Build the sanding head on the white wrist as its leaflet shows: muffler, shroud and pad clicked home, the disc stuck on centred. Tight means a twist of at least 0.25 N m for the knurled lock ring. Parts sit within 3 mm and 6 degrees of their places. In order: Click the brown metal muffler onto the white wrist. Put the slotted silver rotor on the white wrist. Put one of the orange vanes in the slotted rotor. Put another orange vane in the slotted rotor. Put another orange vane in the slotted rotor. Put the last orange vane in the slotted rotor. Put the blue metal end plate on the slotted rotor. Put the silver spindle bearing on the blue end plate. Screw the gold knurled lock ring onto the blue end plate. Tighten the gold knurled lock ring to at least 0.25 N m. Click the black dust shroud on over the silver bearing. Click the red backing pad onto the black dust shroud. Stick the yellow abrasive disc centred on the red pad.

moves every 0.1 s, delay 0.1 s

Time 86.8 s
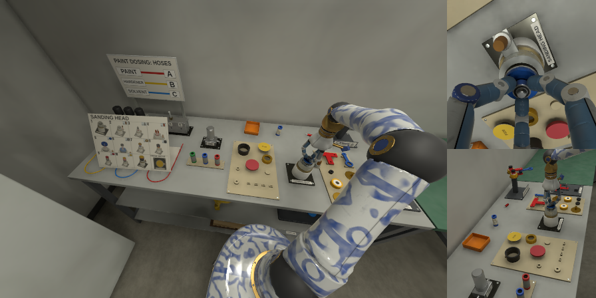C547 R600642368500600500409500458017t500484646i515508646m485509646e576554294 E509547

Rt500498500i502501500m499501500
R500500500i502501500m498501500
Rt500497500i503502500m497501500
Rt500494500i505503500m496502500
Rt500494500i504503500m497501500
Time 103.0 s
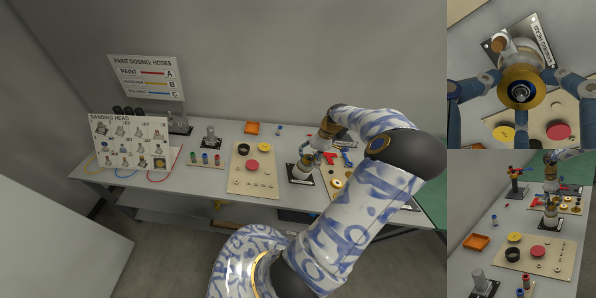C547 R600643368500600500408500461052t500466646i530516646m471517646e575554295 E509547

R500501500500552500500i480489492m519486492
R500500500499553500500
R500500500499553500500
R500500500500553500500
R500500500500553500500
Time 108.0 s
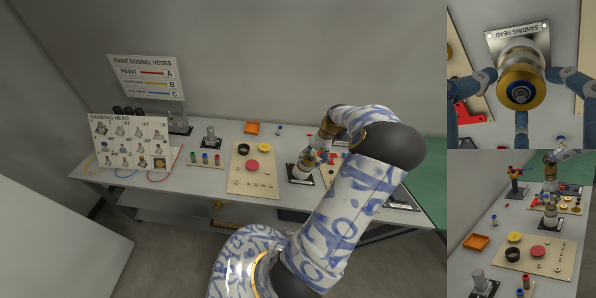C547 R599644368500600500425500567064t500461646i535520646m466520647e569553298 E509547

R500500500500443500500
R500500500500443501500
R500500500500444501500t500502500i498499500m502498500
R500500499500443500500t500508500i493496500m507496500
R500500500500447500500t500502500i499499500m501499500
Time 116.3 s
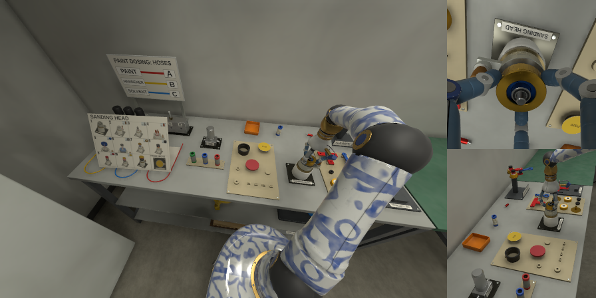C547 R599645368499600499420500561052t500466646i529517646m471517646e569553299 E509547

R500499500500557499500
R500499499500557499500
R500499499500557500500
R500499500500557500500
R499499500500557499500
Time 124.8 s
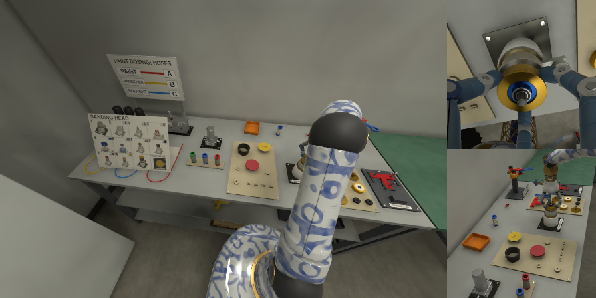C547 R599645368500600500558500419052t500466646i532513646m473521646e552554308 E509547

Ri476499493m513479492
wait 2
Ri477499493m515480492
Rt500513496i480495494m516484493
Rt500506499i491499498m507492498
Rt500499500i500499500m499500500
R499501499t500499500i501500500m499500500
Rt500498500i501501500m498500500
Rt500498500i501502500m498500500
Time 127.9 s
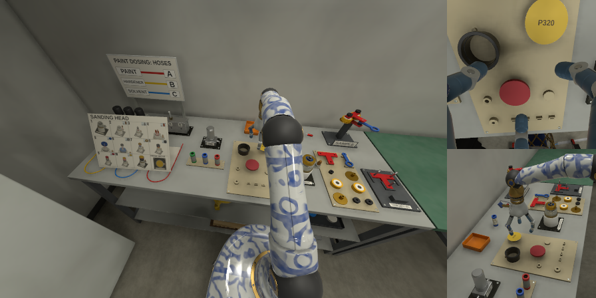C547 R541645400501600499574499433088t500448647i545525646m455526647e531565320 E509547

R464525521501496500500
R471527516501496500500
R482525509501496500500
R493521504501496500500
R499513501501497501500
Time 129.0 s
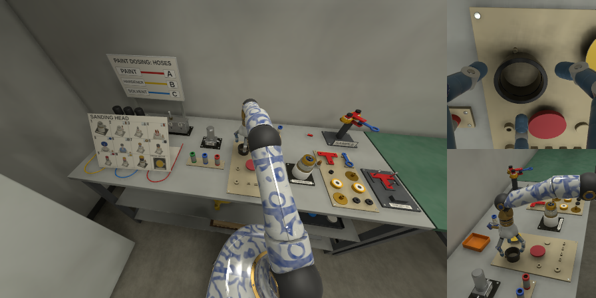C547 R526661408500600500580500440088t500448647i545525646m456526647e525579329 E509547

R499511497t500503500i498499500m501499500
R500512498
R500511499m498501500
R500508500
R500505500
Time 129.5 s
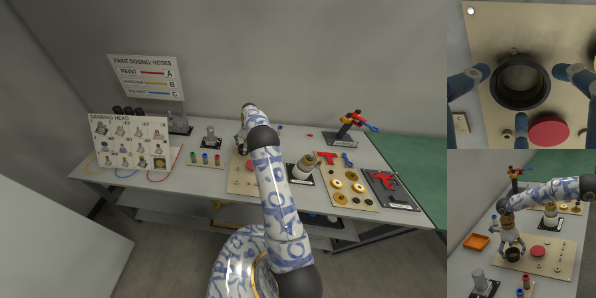C547 R525667407501600500581499441082t500451647i542524646m458524647e524580330 E509547

hold
hold
Rt500504500i496498500m504498500
Rt500510500i492495500m508495500
Rt500502500i497499500m502499500
Rt500506499i493496499m507496499
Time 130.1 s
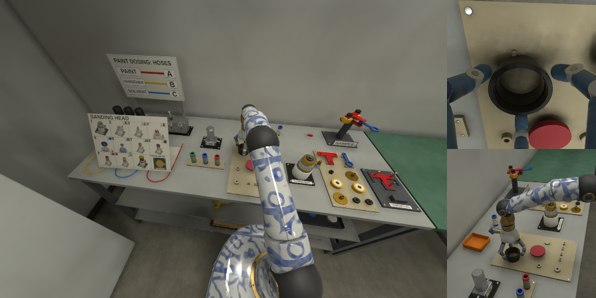C547 R526668407501600500581499441074t500455647i539522646m461522647e524580330 E509547

Rt500509498i488493498m512493498
Rt500512498i485491497m515491497
Rt500511498i486492497
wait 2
R500489500t500514497i482490495m518490495
R502478499t500526492i469482487m532482487
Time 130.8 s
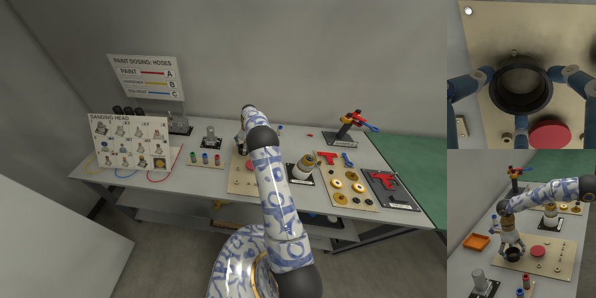C547 R526667407501600500581499441070t500457647i537521646m463521646e524580330 E509547

R512469493t500535487i459477479m542476478
R525467487i459477478
R536470481
R543474477
R545477475t500533488i459476479
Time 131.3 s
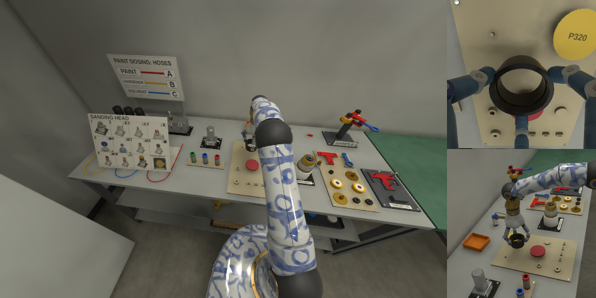C547 R537652401501600501581500441068t500459646i536521646m464521646e528570324 E509547

R546478475
R547479475
R547479475
R546479475
R545479475
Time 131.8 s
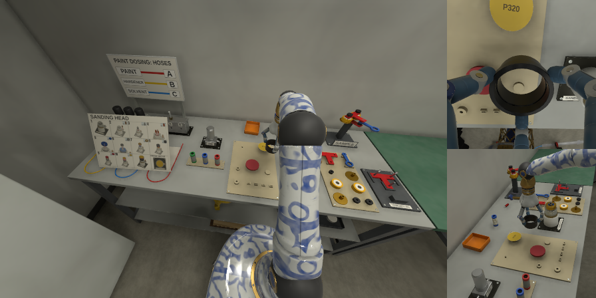C547 R562641388501600501581500441068t500458646i536521646m464521646e538558314 E509547

R545480475
R546480475i459477479m540475479
R547480475499500501500
R546480475
R541485477
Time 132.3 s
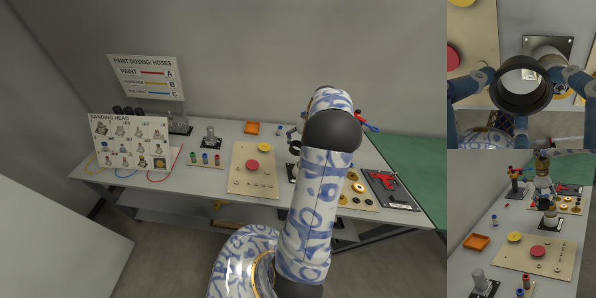C547 R589629374499600500581501441068t500458646i536521646m463521646e549551305 E509547

R535491481
R524501487
R513510494
R504509498500500499500
hold
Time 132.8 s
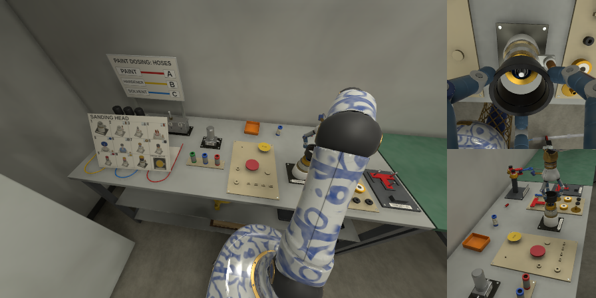C547 R600630368500600500581500441068t500458646i536521646m463521646e553551304 E509547

hold
hold
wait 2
R500501500
R500503500
R500504500
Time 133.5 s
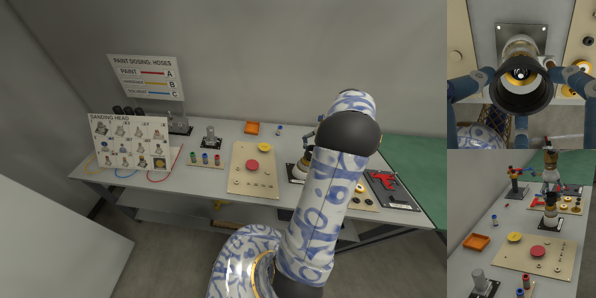C547 R600631368500600500581500441068t500458646i536521646m463521646e553551304 E509547

R500505500
R500506500
R500505500
R500505500
R500506500
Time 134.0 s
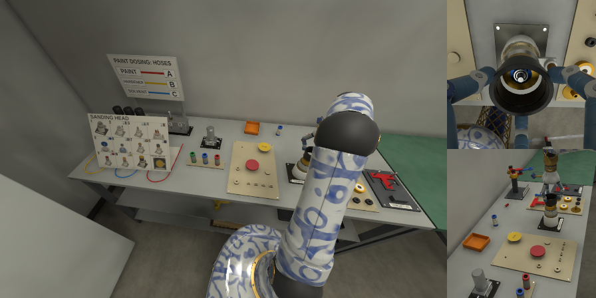C547 R600633368500600500581500441068t500458646i536521646m463521646e553552304 E509547

R500506500
R500505500
R500505500
R500506500
R500507500
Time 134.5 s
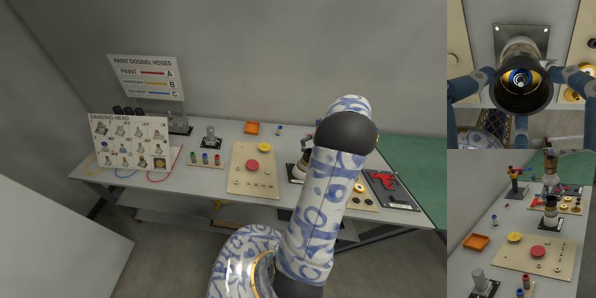C547 R600636368500600500581500441068t500458646i536521646m463521646e553552305 E509547

R500507500
R500505500
R500505500
R500505500
R500505500
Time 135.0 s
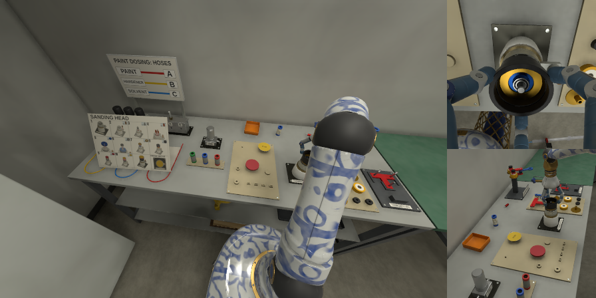C547 R600640368500600500581500441068t500458646i536521646m463521646e553553306 E509547

R500506500i460476479m541476479
R500506500
R500505500
R500506500
R501508501
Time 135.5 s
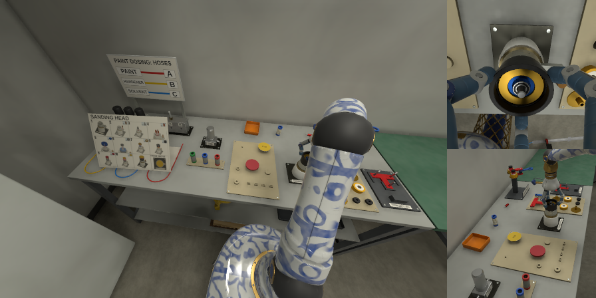C547 R600642368500600500581500441068t500458646i536521646m463521646e554553307 E509547

R501510501
R500512500
R500514500
R500514501
R501501501500500500500
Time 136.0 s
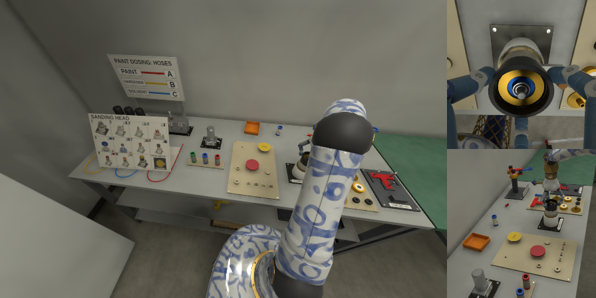C547 R600643369501600501581500441067t500458646i536521645m463521646e554553307 E509547

hold
hold
R501502501500500500500
hold
hold
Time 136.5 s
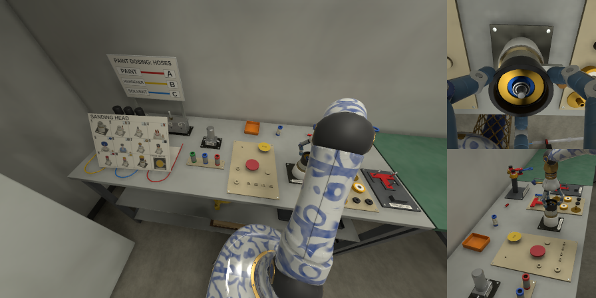C547 R600642368500600500581500441068t500458646i535521645m463521646e554553307 E509547

R500500501
R500498501
hold
R501498501
Ri460476479m542476478
hold
R500498501500500500500t500526492i468481487m533481486
Rt500509499i488493498m512493498
R501499501t500499500i500500501m500500501
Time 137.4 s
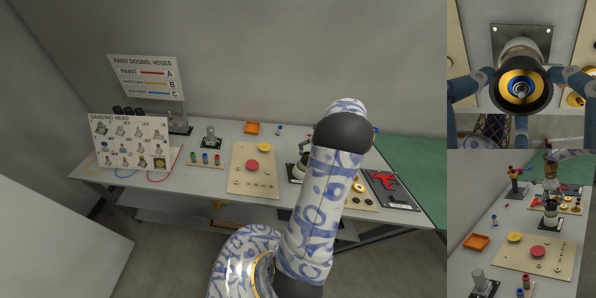C547 R600642368500600500581500441069t500458646i536521646m462522647e553553306 E509547

Rt500499500i501500500m499500500
Rt500498500i501500500m499500500
R500500500i502501499m499501499
Rt500495500i505503500m497502500
Rt500494500i506503500m496503500
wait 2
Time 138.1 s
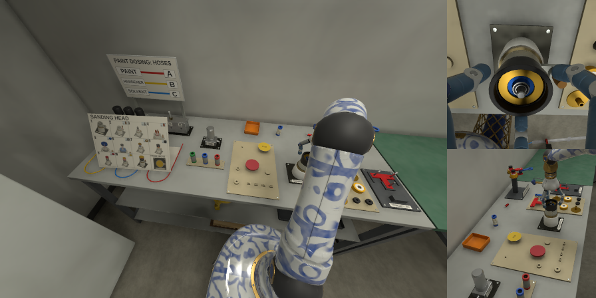C547 R600642368500600500581500441082t500451646i542524646m457524647e553553306 E509547

R500490500m500501500
R498481500t500498500i502501500m499501500
R484477502
R469481505
R456491508
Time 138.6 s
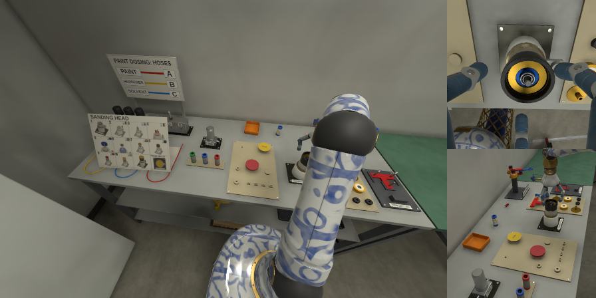C547 R593634369500600500581500441087t500448646i544526646m456526647e550550303 E509547

R451502509
R449511508
R450517508
R451520508500500501500
R452523508
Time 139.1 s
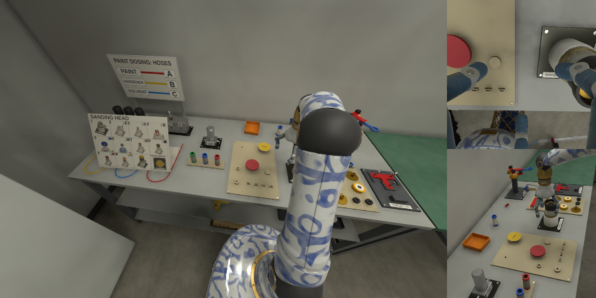C547 R570638373501600500581499441088t500448646i544526646m455526647e541548302 E509547

R453524508
R454524508
R453526508
R455527507
R464528506
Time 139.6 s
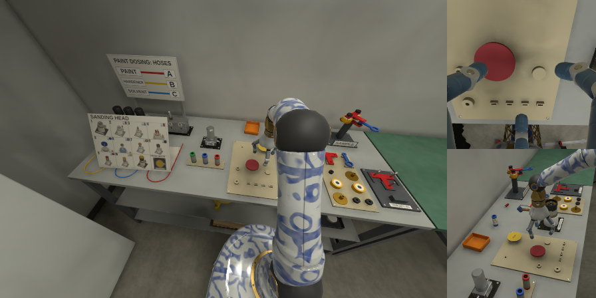C547 R542653377500600500581500441088t500448646i544526646m455526647e530552307 E509547

R474528504
R485525502
R494520501
R499511500
hold
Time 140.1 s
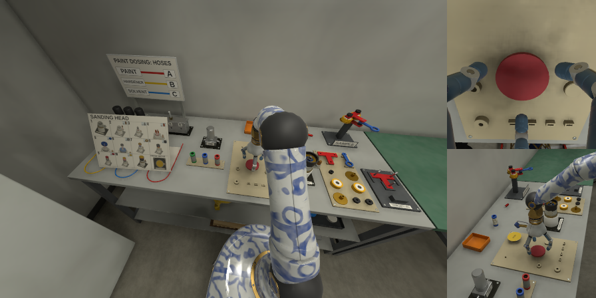C547 R535665378500600500581500441088t500448646i544526646m455526647e527557311 E509547

hold
hold
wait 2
R501507500t500502500i498499500m502499500
R501514501t500506500i493496500m507496500
R501515501t500502500i498499500m502499500
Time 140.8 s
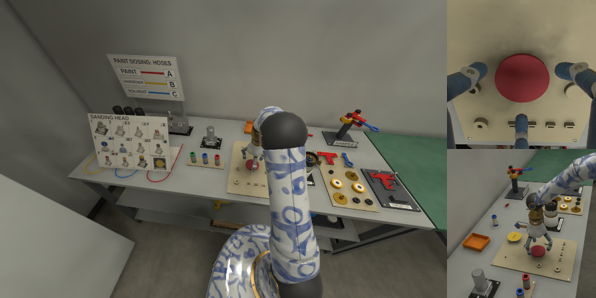C547 R535666378500600500581500441087t500448646i544526646m456526647e527557312 E509547

R500511500t500506500i493496500m507496499
R500506499t500499500i502501500m498501500
hold
hold
Rt500503500i497498500m503498500
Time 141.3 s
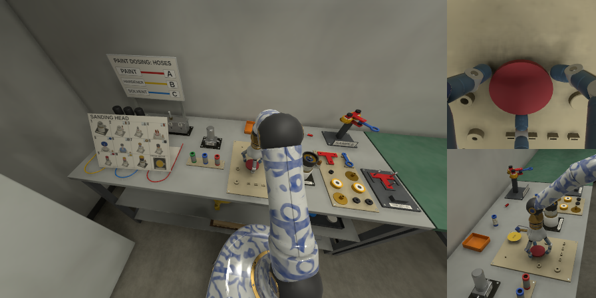C547 R535671378500600500581500441079t500452646i541524646m459524647e527559314 E509547

Rt500510500i491495500m509495500
Rt500502500i497498500m503498500
Rt500506499i493496499m507496499
Rt500509498i488493497m512493497
Rt500512498i486492497m514492497
hold
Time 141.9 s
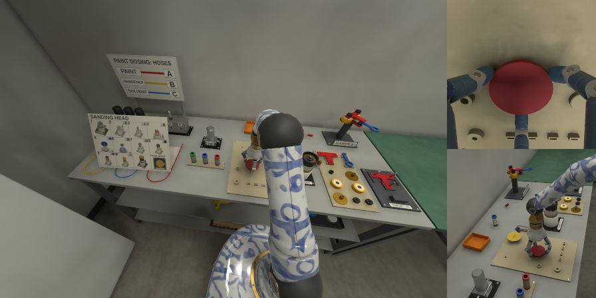C547 R535671378500600500581500441070t500456646i537521646m463521646e527559314 E509547

hold
R500489500t500519496i477486493m523486493
R502478500t500530490i464479483m536479483
R511468498t500532489i461477481m539477481
R522463496
R533461495t500532489
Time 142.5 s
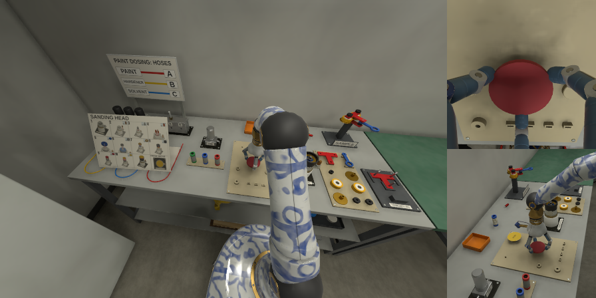C547 R537663378500600500581500441068t500458646i536521646m464521646e528555310 E509547

R540462493
R543466492
R545467492
R545467493
R545468492
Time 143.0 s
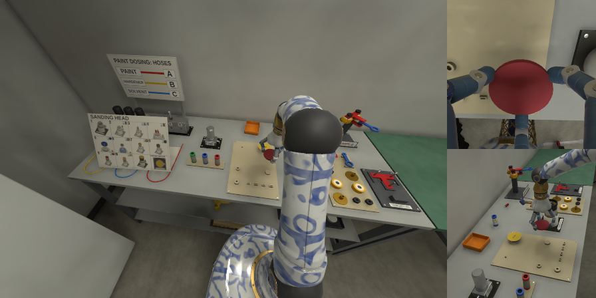C547 R560642374500600501581501441068t500458646i536521646m464521646e538548302 E509547

R547469492
R548472492
R550479492
R551487492
R548496492
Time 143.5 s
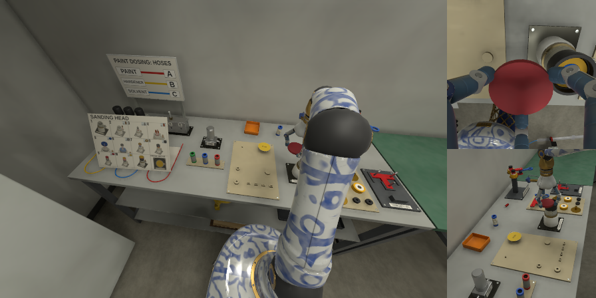C547 R582629371500600500581501441068t500458646i536521646m464521646e545548301 E509547

R540505493
R525512495
R511515498
R503511500
hold
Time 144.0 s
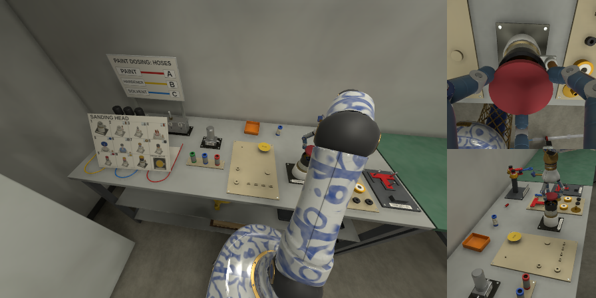C547 R600632368499600500581500441068t500458646i536521646m464521646e553551304 E509547

R500500499
hold
hold
R500501500
R500502499
